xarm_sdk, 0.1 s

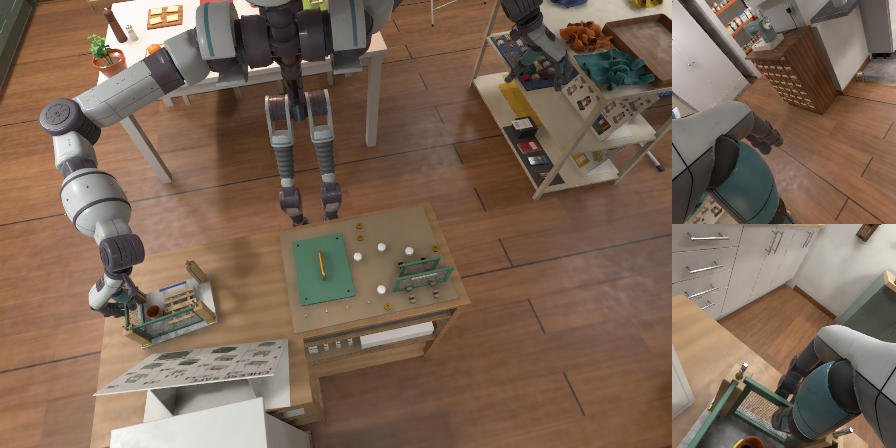R 726 -555 137, 3 6 -100, 27 -96 -5, 5, tips 21 45 154, 30 71 154, 6 70 152. L 267 739 409, 0 1 -100, -38 -92 -1, 119, tips 22 14 152, 30 -130 154, 6 -130 154. Base. Camera 1173 57 1210, -52 3 -86, 12 99 -4
right.set_servo_cartesian([725.9, -554.6, 136.7, -177.2, -2.5, 15.3])
right.set_gripper_position(35)
right.move_thumb(20.9, 45.0, 153.7)
right.move_index(29.8, 70.7, 153.9)
right.move_middle(5.7, 69.8, 152.1)
left.set_servo_cartesian([267.4, 738.9, 409.1, -179.5, 0.4, -22.3])
left.set_gripper_position(850)
left.move_thumb(21.5, 13.6, 151.9)
left.move_index(29.9, -129.6, 153.6)
left.move_middle(5.8, -130.1, 154.5)
base.move(0.0, 0.0, 0.0)

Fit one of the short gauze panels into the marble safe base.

right.set_servo_cartesian([725.5, -549.7, 179.7, -177.2, -2.5, 15.8])
right.set_gripper_position(56)
right.move_thumb(20.9, 43.0, 153.7)
right.move_index(29.8, 72.7, 153.9)
right.move_middle(5.7, 71.8, 152.1)
left.set_servo_cartesian([267.1, 739.4, 409.4, -179.5, 0.4, -22.3])
